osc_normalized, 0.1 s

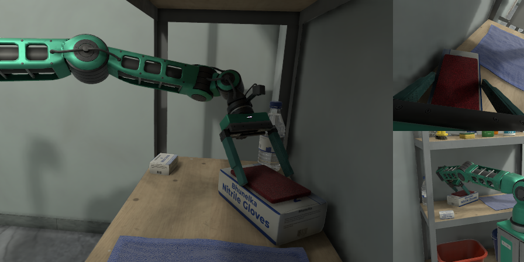R 191 -962 91, -64 -25 -73, -36 93 0, 128. Camera -381 -747 347, 97 -7 -25, -6 -100 4

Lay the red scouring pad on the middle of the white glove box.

[0.014, 0.009, 0.031, 0.002, 0.002, 0.014, -1.00]
